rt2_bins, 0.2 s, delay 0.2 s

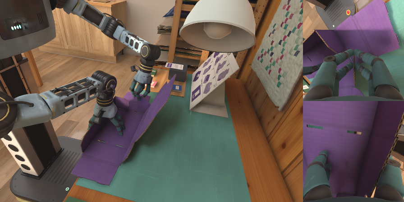R 379 -32 722, -4 0 -100, -99 -11 4, 112, tips 18 -66 131, 19 67 131, -19 67 132, -19 -66 131. L 457 161 771, -17 -21 -96, 52 81 -27, 0, tips 19 8 130, 19 -6 130, -19 -7 131, -19 9 131. Base. Camera 642 -495 1246, -14 79 -59, 97 22 7

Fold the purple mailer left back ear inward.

0 128 128 128 128 128 128 0 128 128 128 128 128 128 128 128 128 128 128 128 128 113 129 139 131 173 255 128 128 128 128 128 128 128 128 128 128 128 128 128 128 128
